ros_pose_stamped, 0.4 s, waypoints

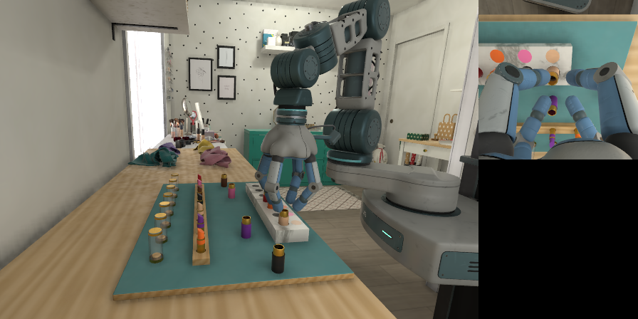R 393 90 98, 2 0 -100, 54 84 1, 37, tips 0 -28 157, 28 0 157, 0 28 157, -28 0 158. Base. Camera 466 597 282, 5 -98 -20, -100 -5 2
pose: {position: {x: 0.3927, y: 0.0901, z: 0.0977}, orientation: {x: 0.282, y: 0.959, z: 0.002, w: 0.008}}
gripper: {position: 0.0375}
thumb: {thumb_x: 0.0000, thumb_y: -0.0281, thumb_z: 0.1575}
index: {index_x: 0.0277, index_y: 0.0000, index_z: 0.1569}
middle: {middle_x: 0.0000, middle_y: 0.0283, middle_z: 0.1572}
ring: {ring_x: -0.0281, ring_y: 0.0000, ring_z: 0.1576}
base: {forward: 0.0000, left: 0.0000, turn_left: 0.000}

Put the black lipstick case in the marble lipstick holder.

pose: {position: {x: 0.4054, y: 0.1628, z: 0.1005}, orientation: {x: 0.282, y: 0.959, z: 0.000, w: 0.004}}
thumb: {thumb_x: 0.0000, thumb_y: -0.0284, thumb_z: 0.1575}
index: {index_x: 0.0276, index_y: 0.0000, index_z: 0.1570}
middle: {middle_x: 0.0000, middle_y: 0.0290, middle_z: 0.1572}
ring: {ring_x: -0.0290, ring_y: 0.0000, ring_z: 0.1576}
base: {forward: 0.0001, left: 0.0000, turn_left: 0.000}
